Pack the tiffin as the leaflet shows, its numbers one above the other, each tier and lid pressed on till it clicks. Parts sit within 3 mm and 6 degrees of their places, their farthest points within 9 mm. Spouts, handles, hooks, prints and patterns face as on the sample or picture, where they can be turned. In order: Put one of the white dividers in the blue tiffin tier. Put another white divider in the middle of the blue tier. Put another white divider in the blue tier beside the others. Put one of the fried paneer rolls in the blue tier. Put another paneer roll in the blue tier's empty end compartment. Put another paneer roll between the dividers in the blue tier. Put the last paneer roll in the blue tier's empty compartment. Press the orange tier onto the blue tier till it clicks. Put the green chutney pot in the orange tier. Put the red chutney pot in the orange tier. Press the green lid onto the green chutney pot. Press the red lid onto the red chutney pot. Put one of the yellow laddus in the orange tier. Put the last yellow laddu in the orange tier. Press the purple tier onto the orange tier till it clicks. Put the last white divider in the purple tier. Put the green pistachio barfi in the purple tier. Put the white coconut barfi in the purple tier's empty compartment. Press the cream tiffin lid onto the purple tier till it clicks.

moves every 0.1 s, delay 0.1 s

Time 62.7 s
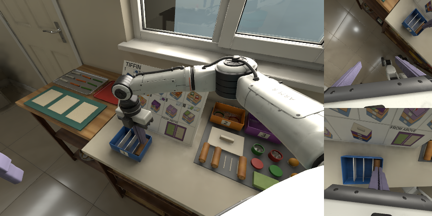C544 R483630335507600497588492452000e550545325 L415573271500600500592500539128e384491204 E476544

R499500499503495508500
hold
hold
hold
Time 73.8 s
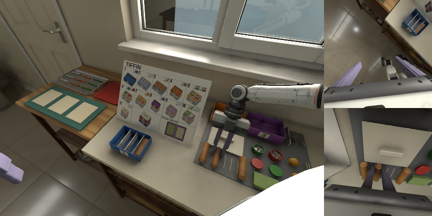C544 R561640325478587457589500454025e615545301 L415573271500600500592500539128e384491204 E476544

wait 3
R500496500
R499491500
R496483496501499500500
R493477491503499500500
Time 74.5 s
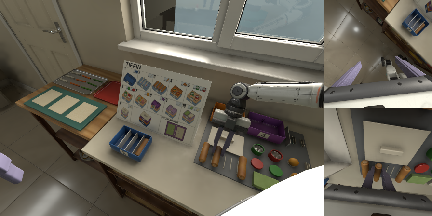C544 R561636324478588457589500455025e617544299 L415573271500600500592500539128e384491204 E476544

R490473488504499500500
R487472488505499500500
R481475490505499500500
R475478494505499501500
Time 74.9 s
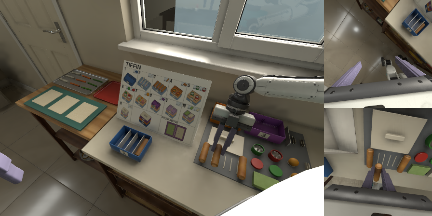C544 R554624320479591464590504456025e621540295 L415573271500600500592500539128e384491204 E476544

R470483498505499501500e494496508
R467488501505499501500e489496514
R466492504504499501500
R465494506504499501500
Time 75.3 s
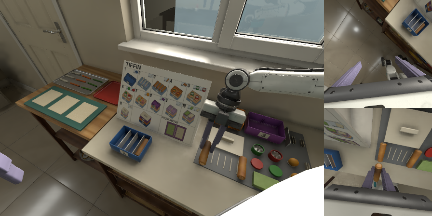C544 R542619320479593471590507458025e619539298 L415573271500600500592500539128e384491204 E476544

R465495507505499501500
R465496507505499501500
R465496507505500501500
R465496507505500501500
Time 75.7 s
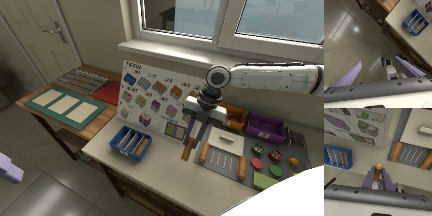C544 R525616323478595478591511460025e607540309 L415573271500600500592500539128e384491204 E476544

R465496507505499501500
R466496507505499501500
R466496507505499501500
R465496507505499501500
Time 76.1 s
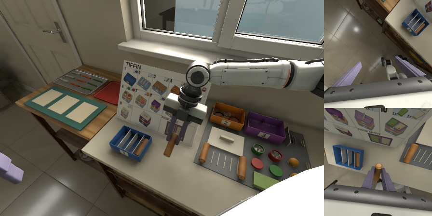C544 R509615327478596485591515462025e596540316 L415573271500600500592500539128e384491204 E476544

R465496507505500501500
R465496507505500501500e471496512
R465496508505499501500
R465496508505499500500
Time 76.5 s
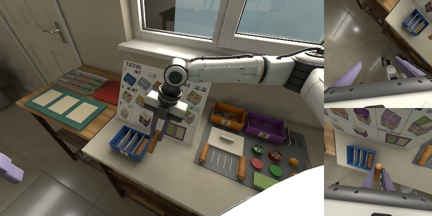C544 R493613330477597492592519464025e582540322 L415573271500600500592500539128e384491204 E476544

R466497508505499500500
R466497510505499501500
R466499512505499502500
R467500515505499502500
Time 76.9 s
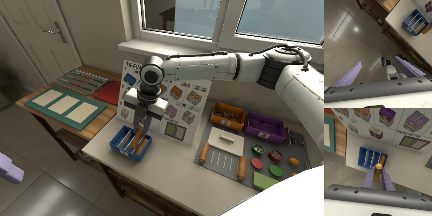C544 R478612335477597499592521467025e568540325 L415573271500600500592500539128e384491204 E476544

R468502517505499501500
R469503519506500501500e471500500
R471505519506500501500e471499499
R473507520505499501500
